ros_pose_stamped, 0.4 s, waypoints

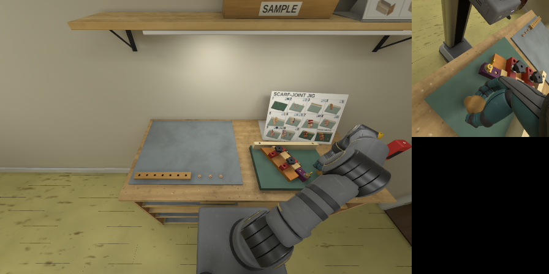R 346 -420 952, 0 -49 -87, -2 87 -49, 36, tips 13 14 105, 20 63 105, 6 63 105. Base. Head 0 49. Camera 18 157 1544, 66 0 -75, 0 -100 0
pose: {position: {x: 0.3457, y: -0.4201, z: 0.9522}, orientation: {x: 0.010, y: -0.967, z: 0.255, w: 0.000}}
gripper: {position: 0.0363}
thumb: {thumb_x: 0.0129, thumb_y: 0.0137, thumb_z: 0.1049}
index: {index_x: 0.0199, index_y: 0.0627, index_z: 0.1052}
middle: {middle_x: 0.0056, middle_y: 0.0626, middle_z: 0.1055}
base: {forward: 0.0000, left: 0.0000, turn_left: 0.000}
head: {pan: 0.000, tilt: 0.849}

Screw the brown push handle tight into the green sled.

pose: {position: {x: 0.3485, y: -0.4192, z: 0.9526}, orientation: {x: -0.245, y: -0.934, z: 0.250, w: 0.067}}
gripper: {position: 0.0203}
thumb: {thumb_x: 0.0137, thumb_y: 0.0256, thumb_z: 0.1029}
index: {index_x: 0.0195, index_y: 0.0584, index_z: 0.1049}
middle: {middle_x: 0.0052, middle_y: 0.0566, middle_z: 0.1041}
